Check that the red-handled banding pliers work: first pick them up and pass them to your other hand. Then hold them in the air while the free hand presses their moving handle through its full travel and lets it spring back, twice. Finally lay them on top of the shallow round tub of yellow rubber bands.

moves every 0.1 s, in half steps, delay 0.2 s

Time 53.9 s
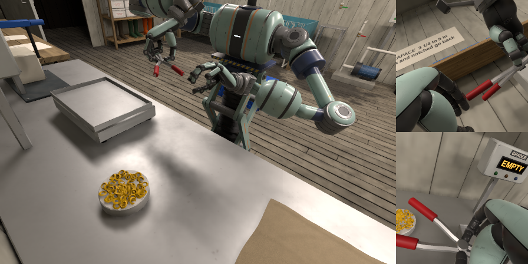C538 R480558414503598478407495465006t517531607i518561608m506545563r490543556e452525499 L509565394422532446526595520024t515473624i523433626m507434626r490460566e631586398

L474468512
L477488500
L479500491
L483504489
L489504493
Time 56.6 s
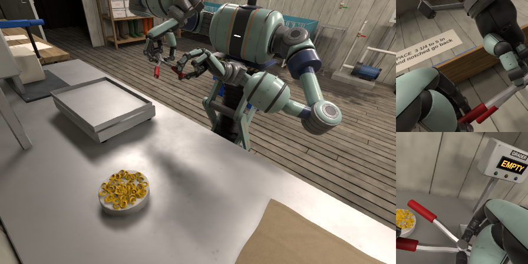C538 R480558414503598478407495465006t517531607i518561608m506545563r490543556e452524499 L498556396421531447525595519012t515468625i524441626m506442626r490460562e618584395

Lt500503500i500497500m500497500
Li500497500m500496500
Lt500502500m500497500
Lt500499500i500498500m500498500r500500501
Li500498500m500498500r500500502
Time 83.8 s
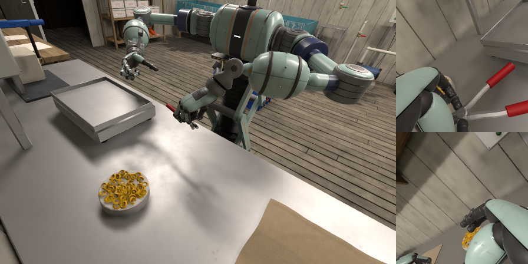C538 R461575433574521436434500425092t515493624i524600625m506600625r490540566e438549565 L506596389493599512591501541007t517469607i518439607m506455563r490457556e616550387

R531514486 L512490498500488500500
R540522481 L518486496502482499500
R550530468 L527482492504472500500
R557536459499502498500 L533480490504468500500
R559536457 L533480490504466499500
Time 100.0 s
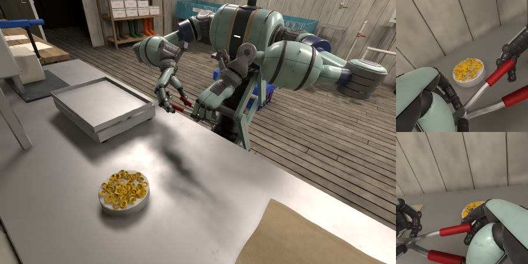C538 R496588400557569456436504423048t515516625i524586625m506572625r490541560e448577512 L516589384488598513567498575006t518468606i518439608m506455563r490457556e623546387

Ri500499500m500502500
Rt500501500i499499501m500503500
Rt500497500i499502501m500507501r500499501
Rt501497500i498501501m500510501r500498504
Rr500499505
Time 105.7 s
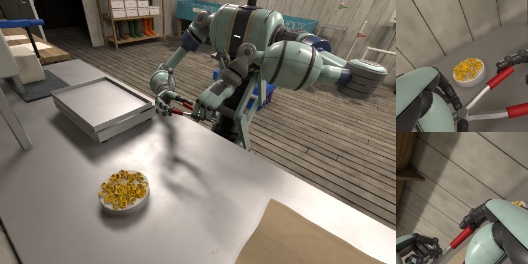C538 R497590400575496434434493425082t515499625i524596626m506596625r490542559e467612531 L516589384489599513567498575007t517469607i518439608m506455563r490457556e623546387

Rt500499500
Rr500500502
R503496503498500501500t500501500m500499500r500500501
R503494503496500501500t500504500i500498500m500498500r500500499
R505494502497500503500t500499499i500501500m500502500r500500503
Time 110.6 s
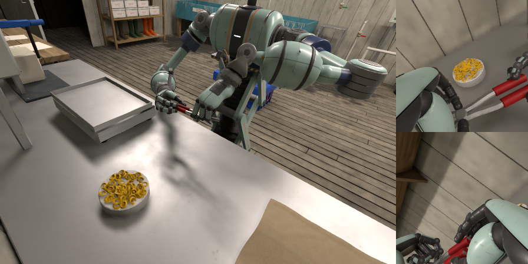C538 R497589401575496434434490426022t515530623i524564624m505570625r490543556e468613532 L516589384488599513567498574007t518469607i518439607m506455563r490457556e623546387

Rt500517495i499494499m500486496
Rt501520494i498493498m500484495
hold
Rt501520494i498494499
Rt500518494
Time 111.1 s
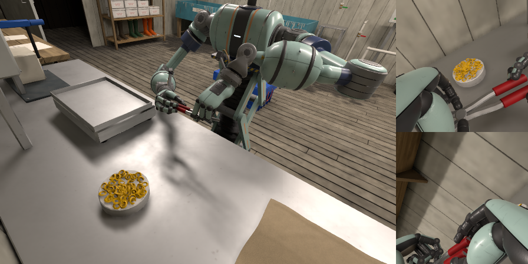C538 R497589401575496434434490426023t515529624i524564624m506570625r490543556e468613532 L516589384488599513567498575007t518469607i518439607m506455563r490457556e623546387

Rt500516495i499495499m501488496
Rt500511497i499497499m501492497
Rt500503499i500499499m500497499
Rt501500500i500501500m499500500
Rt500502500m500499500
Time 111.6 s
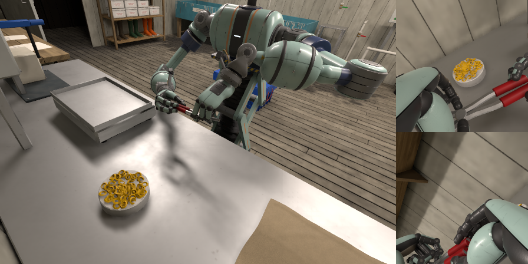C538 R497589401575496434434490426020t515531624i523563625m506569625r490543556e468613532 L516589384488599513567498575007t518469607i518439607m506455563r490457556e623546387

Rt500506499i499499500m500497499
Rt500508498i499500500
Rt500509498i499502500m501493498
Rt500506498i499505500m502494497r500499502
R505498502i500507500m502492497r500499505
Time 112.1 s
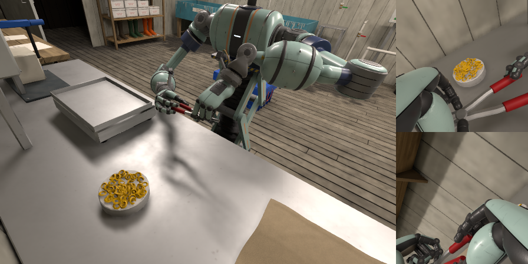C538 R497589401575496434434490426038t515519626i524566625m504579627r490543556e468613532 L516589384488599513567498575007t517469607i518439607m506455563r490457556e623546387

Rt500507498i500507500m502490496r500499506
Rt500506498i499510500m502491497r500499505
Rt500507498i499510500m502489496r500499505
Rt500505498i499513500m502491496r500499504
R503496503t500506499i499511500m503489497
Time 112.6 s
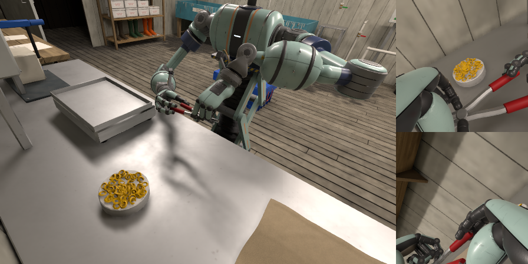C538 R497589401575496434434490426048t515515625i524572625m505584626r490541562e468613532 L516589384488599513567498575007t517469607i518439607m506455563r490457556e623546387

Rt500503499i498514500m503490497
R503498503i498513500r500500501
Rt499503500i497513500m502490498
R503498503t499503500m501494499
Rt499502500m501501500
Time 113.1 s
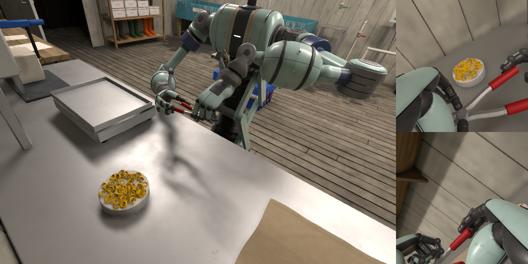C538 R497589401575496434434490426061t516510624i523589625m507584624r490540566e468613531 L516589384489599513567498574007t517469607i518439607m506455563r490457556e623546387

R503498501t499501501i499498500m501506501
Ri499496501m501507502
R503498501t500500501i499497501m500512502
R503498501t500503501i499493501
Rt501500501i499495501m500514500
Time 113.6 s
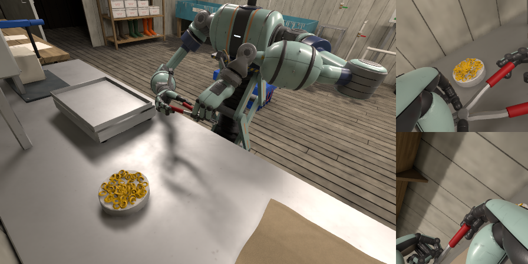C538 R497589401575496434434490425071t514504624i523598624m508582624r490540566e468613531 L516589384488599513567498575007t517469607i518439607m506455563r490457556e623546387

R504498500t501499501i500496501m500510500
Rm499504500
Rt500496500i501501501m499501500
Rt500495499i501503500m499499500
Rm500499500
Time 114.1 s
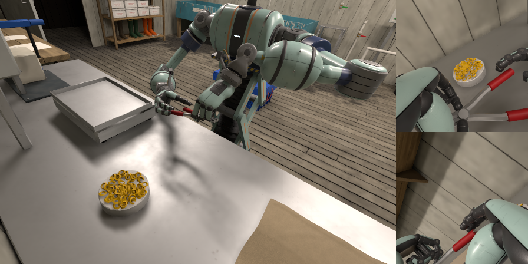C538 R497589400575496434434490426080t515502625i523594625m507599625r490540566e468613530 L516589384489599513567498575007t517469607i518439607m506455563r490457556e623546387

hold
Rm500499500
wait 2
Rt500498500i500502500m500501500
Rt500495500i500506500m500505500
Rt500493500i500507500m500507500
hold
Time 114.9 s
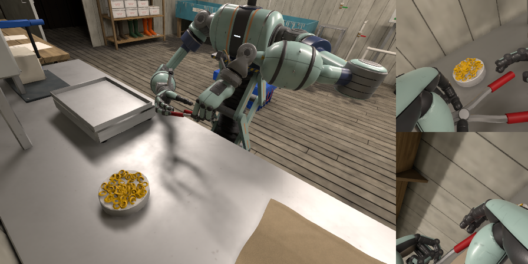C538 R497589400575496434434490426087t515495624i524598625m507598625r490540566e468613531 L516589384489599513567498575007t517469607i518439607m506455563r490457556e623546387

hold
hold
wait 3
R506502504496502501500
R506506504493502503500
R508512504488504507500 Lt502489493i502509496
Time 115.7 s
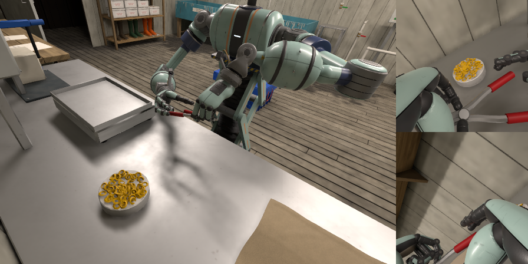C538 R497589400575496434434490426096t515490623i523602626m507604625r490540566e468613531 L516589384489599513567498575007t517469607i518439607m506455563r490457556e623546387

R507514502486504507500
R510516503484504508500
R508516504484504508500
R508514504487504505500
R506508504491504504500e494492485
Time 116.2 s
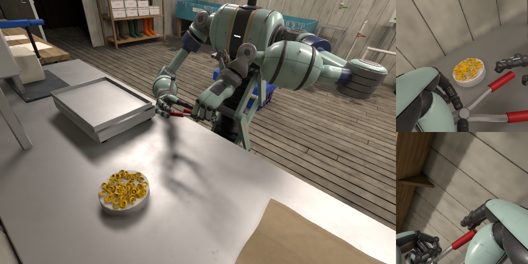C538 R498592400573493432433478430096t515490623i523602626m507604625r490540566e472616531 L516589384489599513567498575006t518468607i519438608m506455563r490457556e623546387

Re490488485
hold
hold
Rt500501501
R503498501503498497500t500506501i500498500m500496500
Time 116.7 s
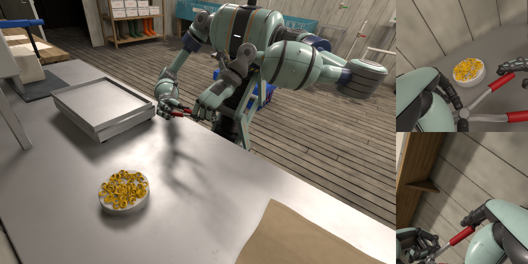C538 R498595401572490431432471433096t515490623i523602626m507604625r490540566e473617531 L516589384489599513567498575006t518468606i519438608m506455563r490457556e623546387

R503496501507496495500t500506501i500497500m500495500
R503494501507496495500i500498500
R503494501507496495500t500499500m500497500
R503496501i501503498m499500500
Ri501504498
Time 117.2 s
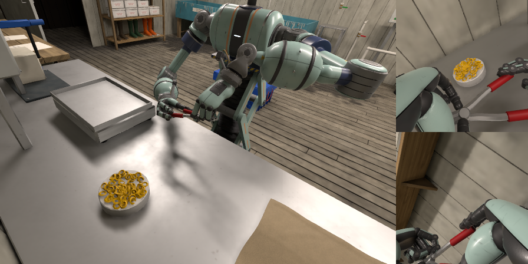C538 R498594400573491432432475431090t515493624i523596627m507600625r490540566e472616531 L516589384489599513567498575006t518468606i519438608m506455563r490457556e623546387

Rt500507502i500505499m500496500r500500499
Rt500517503i500501500m500491500r500500497
Rt501525503i499495501m500487500
Rr500500497 Lt500490494i501511494
R503496501i499492501m501489499r500500497
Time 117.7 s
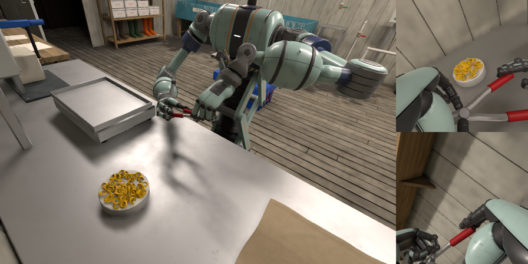C538 R498594400573491433433477430084t515498626i523597627m506597625r490540565e471615531 L516589384489599513567498575006t518468606i519438608m506455563r490457556e623546387

R502498499501500497500t500508499m501489499
R502498499501498497500t499505499r500500497
R500500500502496495500t499502499i500500499m501495500r500500497
R498500501t499500499i500502499m501496500
R500500500501498497500t499497499i500504498m501498500r500501497
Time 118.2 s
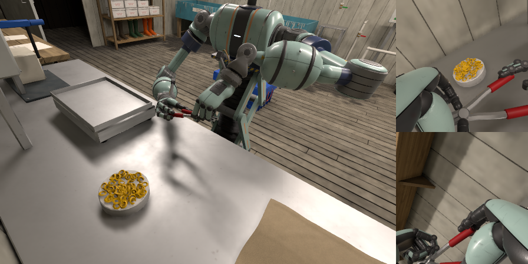C538 R498594400574491433433478429066t515509626i524589628m505592625r490540561e470615531 L516589384489599513567498575007t518468606i518438608m506455563r490457556e623546387

Rt499496500i499505499m501499500
Rt500497500i499504499m501499500r500502499
Rt500498500i499503500m501499500r500501501
Rm501500500r500500503
Rr500499504
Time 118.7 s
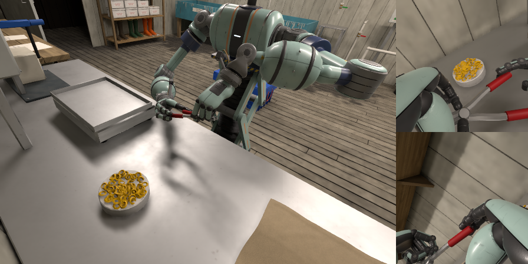C538 R497595399575490434434481428078t514501625i524595626m506593626r490542557e468613530 L516589384489599513567498575007t518468606i518439608m506455563r490457556e623546387

R503498503t500507500i500496500m500497499
R503498503497500503500t500515501i500492501m500493500r500500501
Rt501522500i499489501m500489499r500501498
Rt500520500i499491501m500489499
Rt500518499i499491500m500487499r500501497
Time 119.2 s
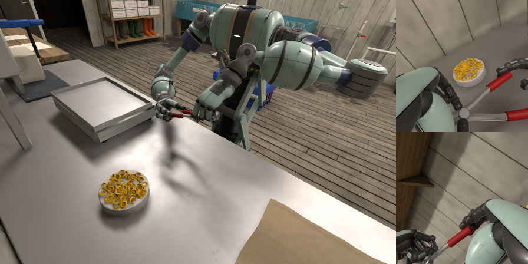C538 R497595399575490434434479428076t515503625i524594626m506593625r490541561e468613530 L516589384488599513567498575007t518468607i518439608m506455563r490457556e623546387

Rt500516498i499491499m500487498
Ri499491499r500501498
R505500502t500517497i499490499m500488498
R503500503i499489499m501490499r500500499
Rt499513498
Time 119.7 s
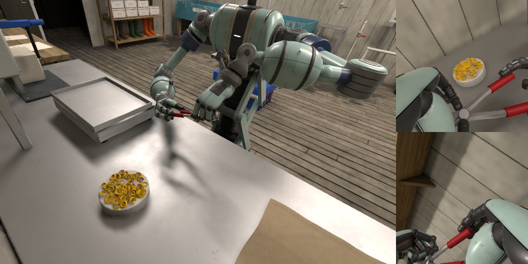C538 R497595399575490435434479428058t516513625i524587626m505584625r490543557e467612530 L516589384489599512567498574007t518469607i518439608m506455563r490457556e623546387

R504498505t498508499i498492500m501494500
R504498505i498490499m501496500
Ri498491500
Rt499510499i497490499
Rt500518497i497487499m501493498
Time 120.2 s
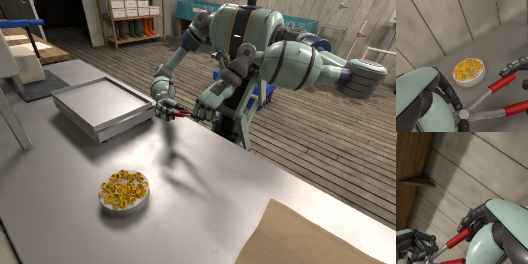C538 R497595400575490435434479428052t515515624i525585626m505579625r490543556e468612530 L516589384489599512567498574007t518469608i518439608m506455563r490457556e623546387

R502498506t500521497i497486499m501491498
Rt500523496i497484499m501489498
Rt500521496i497482498m501489498
Rt500519495i497482497m501489497
R503500503t500519495i497482497m501489497
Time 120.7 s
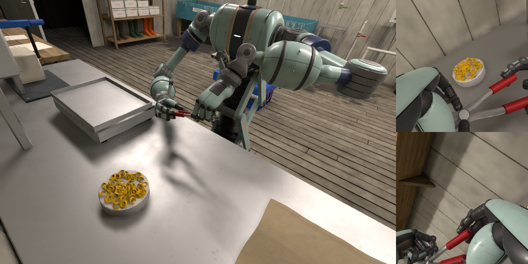C538 R497595400575490435434479428043t515521624i525582626m505575625r490543556e468612530 L516589384489599512567498574008t518470608i518440607m506455563r490457556e623546387

hold
Rt499518496i497483497m501491498 Lt499487491i502508495r500500499
hold
R502498506i497483497m501492498
hold
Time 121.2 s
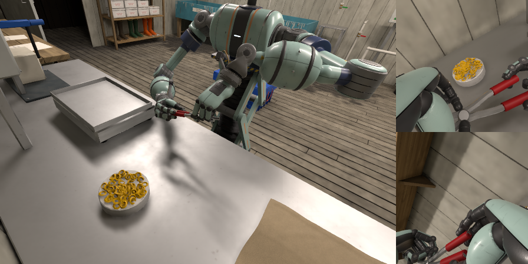C538 R497595400575490435434479428033t516525623i525577625m505569624r490543556e467612530 L516589384489599512567498574008t519470608i518440607m506455563r490457556e623546387

hold
Rt499517495i497484497m501493498
Rt499523493i497482496m501491497
Ri497481496m501490497
Rt499525492i497479495m501488496
Ri497479495m501488496
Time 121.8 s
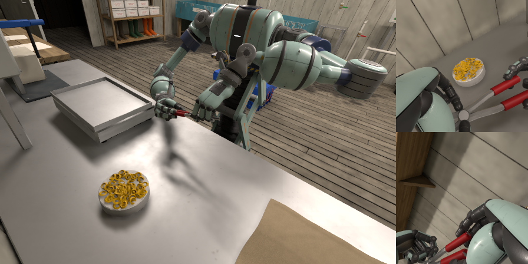C538 R497595400575490435434479428029t516527623i525575625m505567624r490543556e467612530 L516589384489599512567498574008t519471609i519440608m506455563r490456556e623546387

Ri497479494m500489496
Rt498520492i496479494m500490496 Lt498486490i501508496
hold
Rt498521492i496480494m501491497
hold
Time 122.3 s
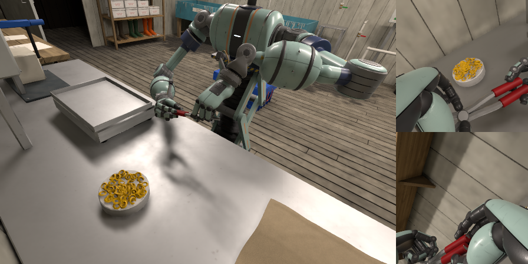C538 R497595400575490434434479428017t516534623i525570625m505561623r490543556e467612530 L516589384489599512567498574008t518471609i518440608m506455563r490456556e623546387

hold
L503496501503498501500
hold
Ri496480494m500494497
Rt501521492i497483496
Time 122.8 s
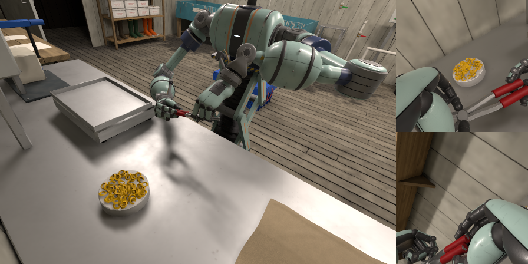C538 R497595400575490435434479428016t514533623i525570625m506559623r490543556e467612530 L516589384489599513567498574008t518470608i518439608m506455563r490456556e623546387

Rt501515495i497486497m500497499
Rt501511497i498489498m500499500
Rt500505499i499495499
Rt500501500i500499500m500499500
Rt501502499i499499499m500499499
Rt501496501i500502500m500502500 Lt503490494i502511494
